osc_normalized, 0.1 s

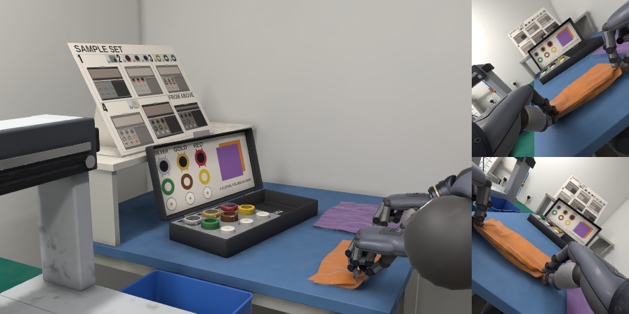R 529 -16 31, 35 23 -91, 84 36 41, 0, tips 14 38 126, 24 49 125, 7 51 126, -10 43 56, -22 42 51. L 471 173 30, 41 -2 -91, -91 -11 -41, 0, tips 14 -40 125, 24 -50 126, 6 -52 125, -10 -43 56, -22 -42 51. Base. Camera 27 961 432, 69 -70 -20, -71 -70 0

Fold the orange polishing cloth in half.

[-0.010, -0.003, 0.000, 0.000, 0.000, 0.000, 1.00, 0.000, 0.000, 0.000, 0.000, 0.000, 0.000, 0.000, 0.000, 0.000, 0.000, 0.000, 0.000, 0.000, 0.000, 0.000, -0.003, -0.004, -0.003, 0.000, 0.000, 0.000, 1.00, 0.000, 0.000, 0.000, 0.000, 0.000, 0.000, 0.000, 0.000, 0.000, 0.000, 0.000, 0.000, 0.000, 0.000, 0.000, 0.000, 0.000, 0.000]
